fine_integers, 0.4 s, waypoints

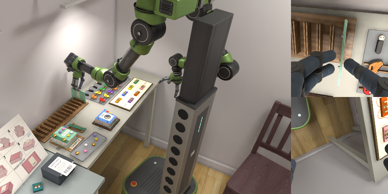R 190 -221 129, 41 0 -91, 91 0 41, 126, tips 0 -75 146, 12 74 147, -12 74 147. L 628 200 125, 1 11 -99, 23 -97 -11, 12, tips 0 15 145, 12 -14 147, -12 -14 147. Base. Camera -586 1140 1179, 47 -66 -59, -78 -62 8
19020,-22120,12922,19899,19900,4206,12610,0,-7485,14559,1152,7366,14673,-1152,7366,14673,62821,19983,12488,-30129,-3495,-305,1190,0,1512,14536,1152,-1364,14662,-1151,-1410,14687,0,0,0

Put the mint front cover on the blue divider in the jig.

19029,-22110,12922,19900,19899,4215,12610,0,-7483,14560,1152,7360,14675,-1152,7360,14675,62720,19900,10233,-30123,-3494,-315,1219,0,1568,14537,1152,-1375,14657,-1152,-1421,14682,5,-4,-1
